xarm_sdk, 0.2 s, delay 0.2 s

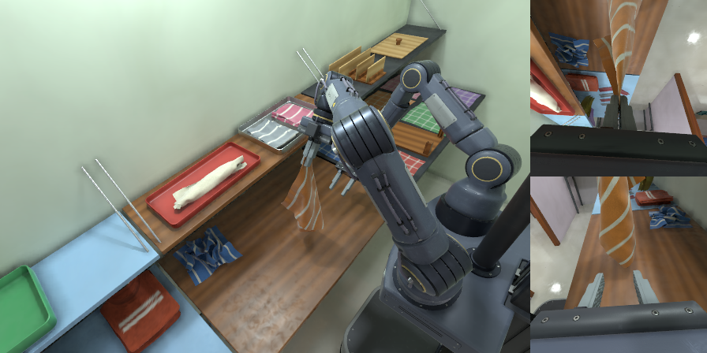R 459 -54 162, 0 89 -47, 100 0 0, 44. L 458 142 442, 0 59 -81, -100 0 0, 2. Base. Camera 50 659 1013, 55 -48 -69, -72 -69 -10
right.set_servo_cartesian([458.6, -54.2, 161.9, 180.0, -62.3, 90.0])
right.set_gripper_position(342)
left.set_servo_cartesian([457.8, 142.2, 442.3, 179.9, 36.0, -89.9])
left.set_gripper_position(15)
base.move(0.0, 0.0, 0.0)

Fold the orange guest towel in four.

right.set_servo_cartesian([458.5, -54.3, 161.9, 180.1, -62.3, 89.9])
left.set_servo_cartesian([457.5, 142.2, 442.3, 179.9, 36.0, -89.9])
left.set_gripper_position(0)
base.move(0.0, 0.2, 0.0)
